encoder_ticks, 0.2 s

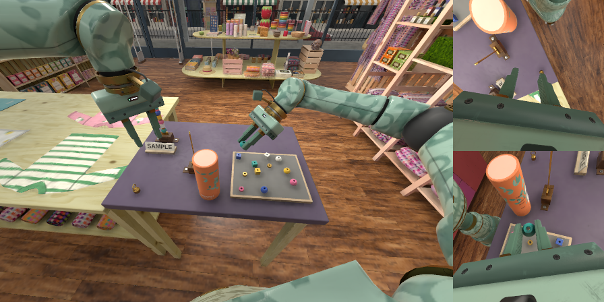R joints 88 52 -88 92 -74 78 -90, 476 -162 1133, -9 71 -70, 99 13 0, 24. L joints 122 26 -105 95 -97 105 -119, 447 102 1232, -1 0 -100, -50 87 0, 38. Torso joints 430. Base. Camera 117 -19 1471, 70 -16 -70, -23 -97 0
3052,2641,1044,3093,1206,2935,1025,24,3440,2340,851,3126,947,3239,699,38,430,0,0,2048

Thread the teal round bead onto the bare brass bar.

3082,2563,1058,3064,1199,2927,1094,20,3420,2397,833,3158,923,3218,792,38,430,0,0,2048
